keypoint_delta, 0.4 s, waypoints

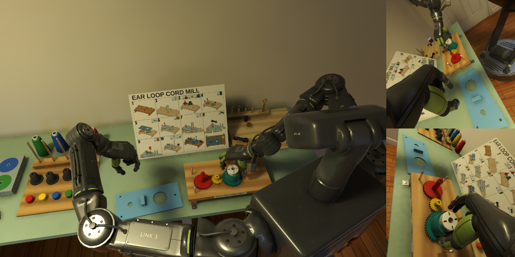R 131 905 663, -1 100 0, -87 -1 49, 67, tips 15 6 124, 23 88 125, 6 88 125, -10 40 66, -21 39 60. L -248 793 586, 1 100 -1, -95 0 -31, 15, tips 15 -26 124, 15 -68 126, 6 -44 74, -10 -40 66, -21 -39 59. Base. Camera 1770, -2 71 70, 100 3 0

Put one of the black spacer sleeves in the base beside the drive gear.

R545468533477499512523500491t500513500i500487500m500487500r500500500l500500500 L500500500504500501496500498t500500500i500500500m500500499r500500500l500500500 B500500500
